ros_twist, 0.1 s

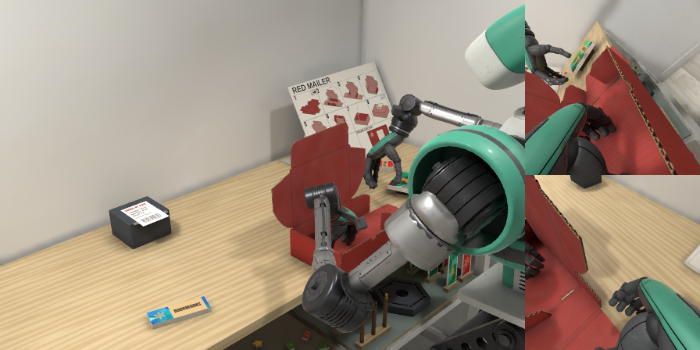R 545 -253 906, -48 28 -83, 83 45 -33, 60, tips 15 10 125, 21 84 125, 4 84 125, -13 85 122, -28 87 110. L 476 3 838, 21 1 -98, -12 99 -2, 58, tips 14 -10 124, 20 -82 125, 4 -84 125, -12 -85 121, -27 -83 111. Base. Camera -409 977 1644, 70 -58 -42, -65 -76 -3

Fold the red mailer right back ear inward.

right_twist: {linear: {x: 0.014, y: 0.095, z: -0.045}, angular: {x: 0.01, y: -0.01, z: 0.04}}
right_gripper: {position: 0.060}
right_thumb: {thumb_x: 0.000, thumb_y: 0.000, thumb_z: 0.000}
right_index: {index_x: 0.000, index_y: 0.000, index_z: 0.000}
right_middle: {middle_x: 0.000, middle_y: 0.000, middle_z: 0.000}
right_ring: {ring_x: 0.000, ring_y: 0.000, ring_z: 0.000}
right_little: {little_x: 0.000, little_y: 0.000, little_z: 0.000}
left_twist: {linear: {x: 0.000, y: 0.000, z: 0.000}, angular: {x: 0.00, y: 0.00, z: 0.00}}
left_gripper: {position: 0.058}
left_thumb: {thumb_x: 0.000, thumb_y: 0.000, thumb_z: 0.000}
left_index: {index_x: 0.000, index_y: 0.000, index_z: 0.000}
left_middle: {middle_x: 0.000, middle_y: 0.000, middle_z: 0.000}
left_ring: {ring_x: 0.000, ring_y: 0.000, ring_z: 0.000}
left_little: {little_x: 0.000, little_y: 0.000, little_z: 0.000}
cmd_vel: {linear: {x: 0.000, y: 0.000}, angular: {z: 0.00}}
